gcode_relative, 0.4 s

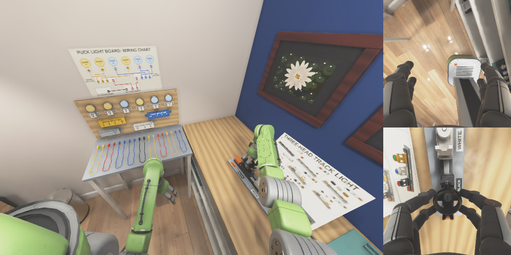R 675 -234 125, 0 -1 -100, -53 85 -1, 45, tips 20 -29 146, 18 32 146, -18 31 146, -18 -29 146. L 391 244 78, 0 0 -100, 0 -100 0, 126, tips 18 74 147, 18 -74 147, -18 -74 147, -18 74 147. Base. Camera 118 19 794, 77 17 -62, 22 -98 0

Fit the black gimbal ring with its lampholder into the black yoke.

T1 G91 G1 X-4.0 Y-5.0 Z33.5 A0.0 B0.0 C-0.5 S58.2
T1 M100 (thumb) -1.0 -6.8 0.5
T1 M100 (index) 0.0 6.4 0.5
T1 M100 (middle) 0.0 6.2 0.5
T1 M100 (ring) 0.0 -7.2 0.5
